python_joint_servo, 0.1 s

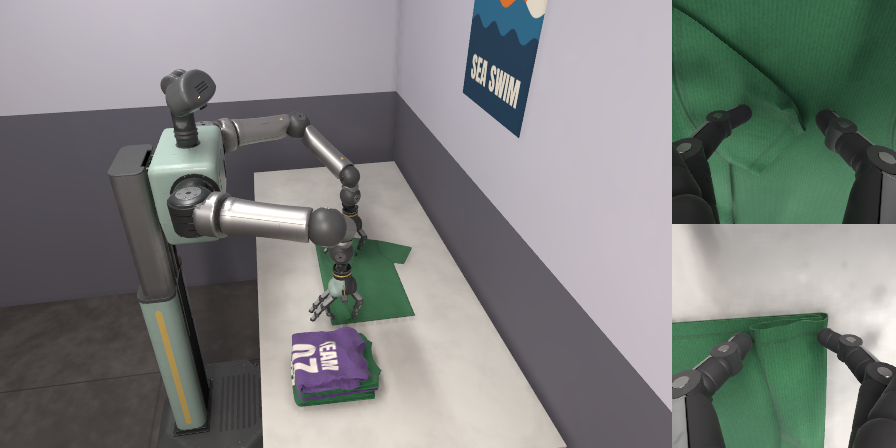R joints 93 25 -125 102 -63 -6 -14, 472 -174 834, 0 -11 -99, -100 0 0, 56, tips 0 -37 145, 23 102 129, 0 36 147, -23 102 129. L joints 89 28 -119 84 -61 2 -33, 562 189 836, 0 0 -100, 100 0 0, 54, tips 0 37 145, 23 -103 129, 0 -35 147, -23 -102 129. Torso joints 789. Base. Camera 278 -1333 1939, 12 83 -54, 99 -16 -1
right.servo_j([1.615, 0.441, -2.177, 1.782, -1.098, -0.110, -0.251])
right.gripper.move(0.056)
right.move_thumb(0.000, -0.037, 0.145)
right.move_index(0.023, 0.102, 0.129)
right.move_middle(0.000, 0.036, 0.147)
right.move_ring(-0.023, 0.102, 0.129)
left.servo_j([1.553, 0.485, -2.071, 1.464, -1.059, 0.032, -0.583])
left.gripper.move(0.054)
left.move_thumb(0.000, 0.037, 0.145)
left.move_index(0.023, -0.103, 0.129)
left.move_middle(0.000, -0.035, 0.147)
left.move_ring(-0.023, -0.102, 0.129)
torso.move(0.789)
base.move(0.000, 0.000, 0.000)

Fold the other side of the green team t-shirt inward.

right.servo_j([1.625, 0.435, -2.170, 1.748, -1.104, -0.085, -0.276])
left.servo_j([1.558, 0.463, -2.067, 1.411, -1.067, 0.061, -0.608])
left.gripper.move(0.055)
left.move_ring(-0.023, -0.103, 0.128)
